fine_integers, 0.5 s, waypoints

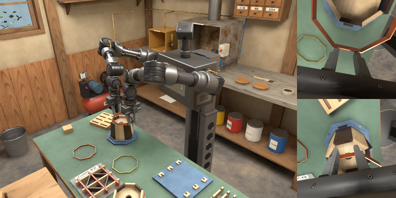R 470 -155 165, 0 -1 -100, -99 -15 0, 33. L 447 5 165, 0 2 -100, -99 -15 0, 33. Base. Camera 973 1084 920, -46 -77 -45, -85 53 -3
47028,-15540,16471,23720,-20485,18,3281,44681,548,16457,-23703,20441,166,3253,0,0,0

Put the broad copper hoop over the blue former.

48014,-18867,16554,23862,-20375,-28,3271,45492,-3155,16547,-23992,20280,0,3246,-1,1,-3
